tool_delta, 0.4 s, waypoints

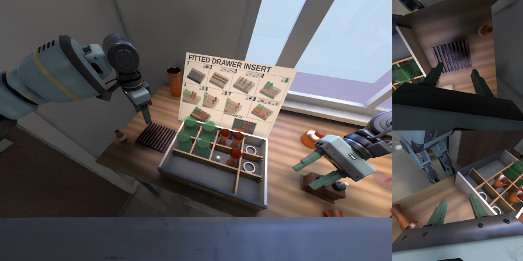R 318 377 128, -70 63 -32, -63 -34 70, 53. L -196 344 345, -6 100 -1, -65 -4 75, 67. Base. Head 0 52. Camera 493, 0 79 62, 100 0 0

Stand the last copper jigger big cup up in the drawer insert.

R495418457530486462500 L500500500
